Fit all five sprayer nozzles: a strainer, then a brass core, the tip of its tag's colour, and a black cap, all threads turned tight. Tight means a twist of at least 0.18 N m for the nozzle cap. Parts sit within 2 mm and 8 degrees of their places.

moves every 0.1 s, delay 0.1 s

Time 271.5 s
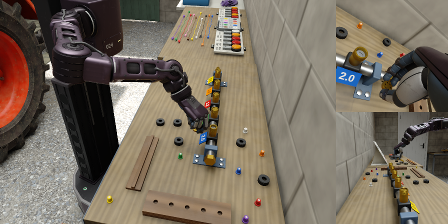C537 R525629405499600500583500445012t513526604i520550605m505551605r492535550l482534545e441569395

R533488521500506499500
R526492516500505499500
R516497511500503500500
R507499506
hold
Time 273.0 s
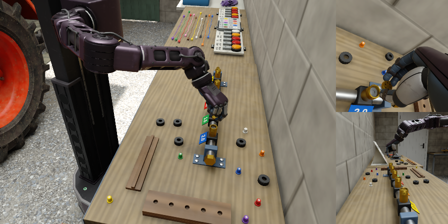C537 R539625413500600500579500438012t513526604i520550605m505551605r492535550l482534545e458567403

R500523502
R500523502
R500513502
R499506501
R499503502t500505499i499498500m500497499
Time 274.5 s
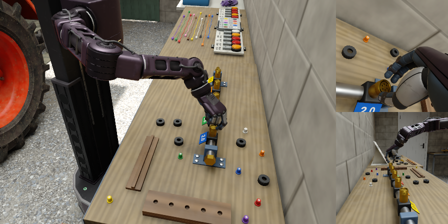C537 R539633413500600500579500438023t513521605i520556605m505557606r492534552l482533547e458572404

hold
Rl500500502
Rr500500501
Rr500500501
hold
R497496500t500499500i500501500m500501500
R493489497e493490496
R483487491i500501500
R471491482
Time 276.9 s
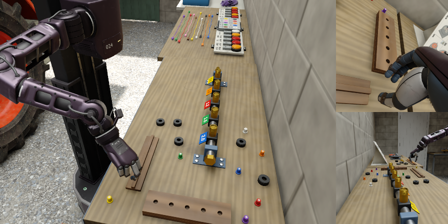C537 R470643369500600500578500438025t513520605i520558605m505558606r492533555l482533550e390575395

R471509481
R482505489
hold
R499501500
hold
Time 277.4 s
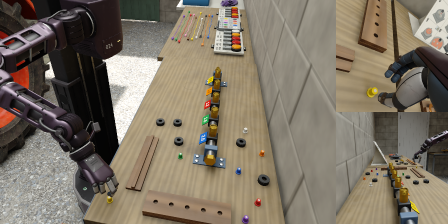C537 R457647360500600500578500438025t513520605i520558605m505558606r492533555l482533550e383575398

hold
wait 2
R501499501
R502499501
hold
hold
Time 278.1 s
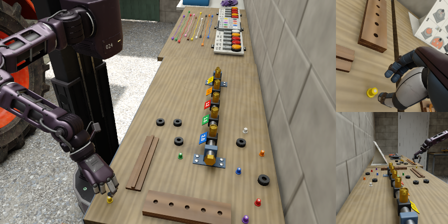C537 R458648360500600500578500438025t513520605i520558605m505558606r492533555l482533550e383575398

hold
R500509501t500504499i500498499m500498499
R500517501t501507499i499497500m500496499r500501498l500500498
R500522501t500503500i500499500m500498500r499500500l499500500
R500522501t500505499i500498500m500498499r500501499l500500499
R500517501t500498500i500501500m500501500r500500502l500500501
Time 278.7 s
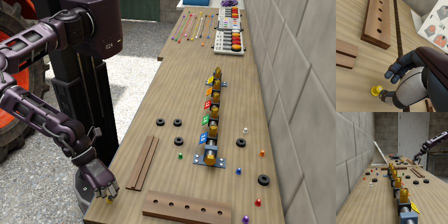C537 R458653360500600500578500438018t513525604i520556605m505556605r492534554l482533549e386576397

R500511502i500499500m500499500r500500501
R500506501m500500501
R501503501t500499501
R501501501
hold
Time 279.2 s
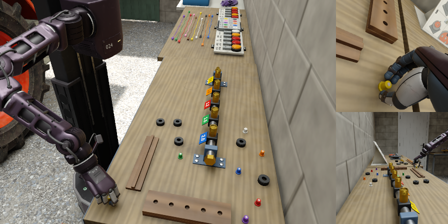C537 R458659360500600500578500438019t513523604i520555605m505555605r492534555l482533550e388577396

hold
Rt500506500i500496500m500495500
hold
Rt500506500i500496500m500495500
Rt500506500i500495500m500494500
Rt500505500m500495500
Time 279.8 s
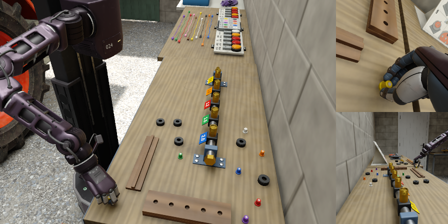C537 R458659360500600500578500438010t513529605i520551605m505551605r492534555l482533550e388577396

Rt500501500
Rt500506497i499499499m500498498
Rt500508497i499498499m500498498r500500498l501500498
Rt501511497i499497499m500497498
Rt500509498m500496499r500500497
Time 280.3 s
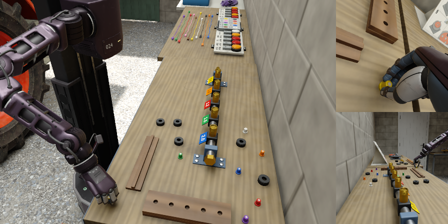C537 R458659360500600500578500438006t513530605i520550605m505548605r492534555l482533550e388577396

Rt500508498i500495499l500500498
hold
Rm499495498r500500498l500500498
hold
R502496503
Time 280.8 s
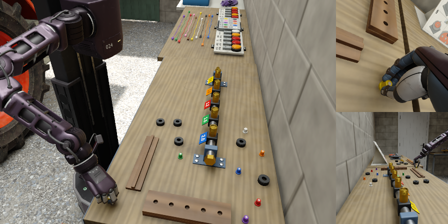C537 R458659360500600500578500438005t513531605i521549606m506549606r492534552l482533547e388577396

R506489508
R513483517
R522481529
R529481538e510496495
R533481542e517495493
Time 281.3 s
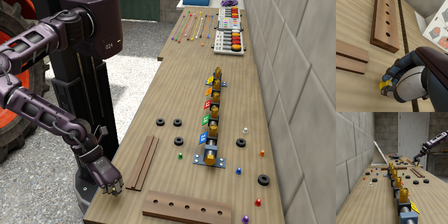C537 R462653366500600500578500438005t513531605i521549606m505548606r492533551l482533546e388576396

R535481544
R535483545500501500500
R535483545
R535483545
R536483545
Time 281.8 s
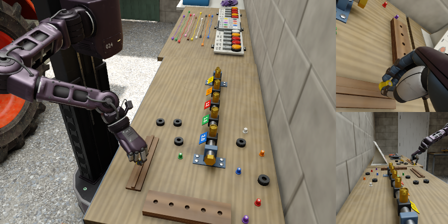C537 R479645387500600500578500437005t513531605i521549606m505548606r492533551l482533546e399574393

R535484545t502508498r500501499l500501499
R535485545e550493499
R535485545500501500500
R535485545
R535485546
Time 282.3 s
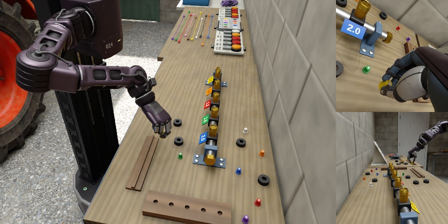C537 R497637409500600500577500437005t514531605i521549606m505548606r492534550l482534545e423572391

R535485546
R534486545e561458526
R535486546e563446535
R535485544499501500500e557449542
R534487546e548473541
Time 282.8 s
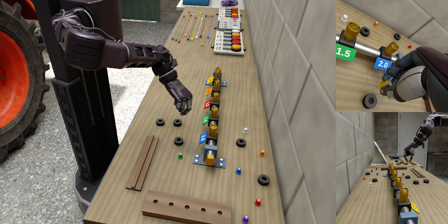C537 R515630431500600500577500436005t514531605i521549606m505548606r492534550l482534545e452560401

R534488545500501500500e543478544
R534489545e538486543
R533492544t500508497i498495498r500501500e533494541
R528495538
R521498529
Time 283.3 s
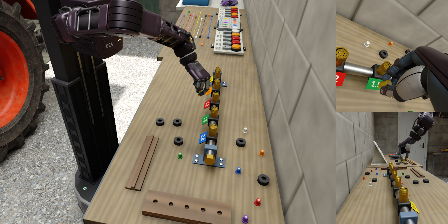C537 R533624452500600500576500435005t514531605i521549606m505548606r492535550l482534545e474550422

R513499518
R505500508
hold
hold
hold
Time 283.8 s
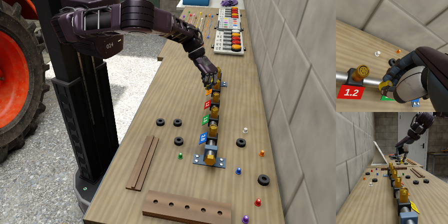C537 R539624460500600500576500435005t513531605i520549605m505548606r492535550l482534545e480552430

R500500502500501500500
B501499503
R500499501500500500500 B502498513
B505496527
B508493541
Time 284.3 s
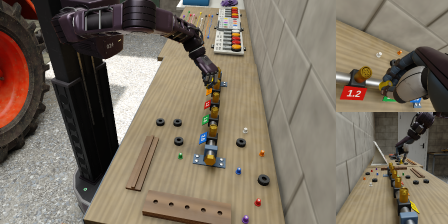C537 R541624462500600500577500437005t513531605i520549605m505548606r492535550l482534545e481552430

R500500501 B511491553
B512490564
B514489571
B515488576
Rt500508498 B515487578
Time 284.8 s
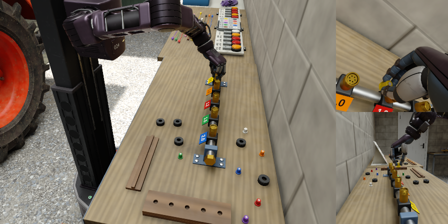C537 R552624482500600500589500454005t513531605i520549605m505548606r492535550l482534545e499552437

B515488578
R499500501 B514488574
B513489568
B511490559
B510493547
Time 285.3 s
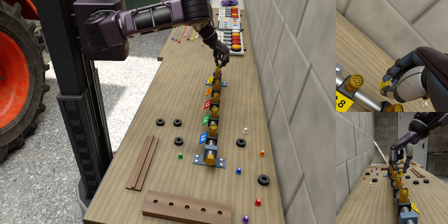C537 R559624509500600500598500479005t513530605i520548605m505548606r492535550l482534545e520552452

B507495534
B504497520
hold
hold
hold
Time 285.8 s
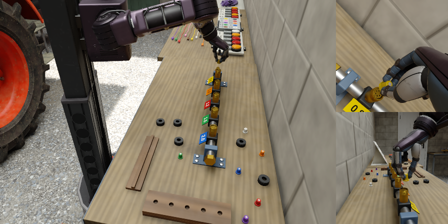C537 R560624518500600500599500488005t513530605i520548605m505548606r492535550l482534545e528552459

hold
hold
R500512497500501500500
R500522494
R500522495500501500500
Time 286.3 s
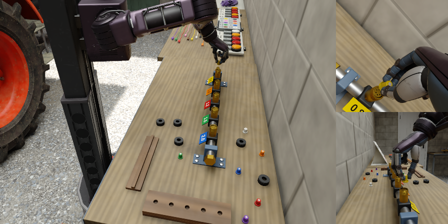C537 R560627517500600500599500487005t513530605i520548605m505548606r492535550l482534545e528553459

R500514498
R499507500
R499504501t500506498i500497499m500497499
R499503501t500502500i500499500m500499500
Rt500499500i500502500m500501500
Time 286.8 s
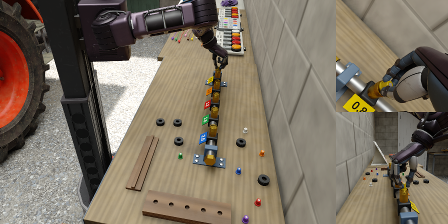C537 R560632516500600500599500486005t512530605i520548605m505547605r492535550l482534545e529557459

Rt500497500i500504500m500504500
Rt500496499i500506500m500506500
Rt501491499i500509500m500511500r500499502l500500501
Rt500494499i500505500r500498503
Rt500496500m501504500
